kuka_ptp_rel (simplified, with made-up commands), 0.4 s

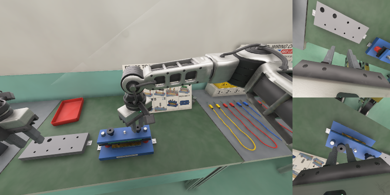R joints 98 16 -98 105 -85 82 50, 368 1 136, 0 0 -100, -61 79 0, 27. L joints 102 85 -98 124 93 -92 -131, 332 353 157, 0 0 -100, 19 -98 0, 39. Torso joints 342. Base. Camera 126 -9 476, 78 -8 -62, -10 -99 0

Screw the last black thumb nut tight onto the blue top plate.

R: PTP_REL {A1 0.78, A2 0.02, A3 -0.83, A4 0.14, A5 0.76, A6 -0.91, A7 46.42}
R: GRIP(17.3)
